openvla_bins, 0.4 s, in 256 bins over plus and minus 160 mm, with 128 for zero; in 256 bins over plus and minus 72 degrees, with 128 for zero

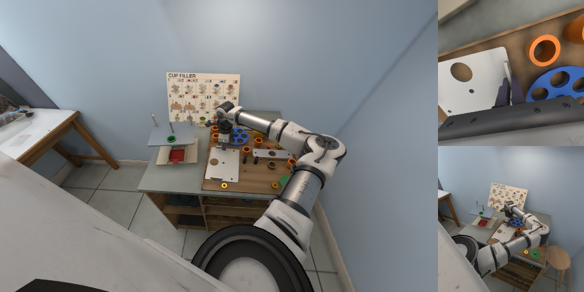R 27 7 767, 0 67 74, 13 -73 67, 6. Base. Camera 1400, 0 -67 -74

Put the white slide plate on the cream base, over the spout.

128 121 121 128 127 127 0 128 128 128
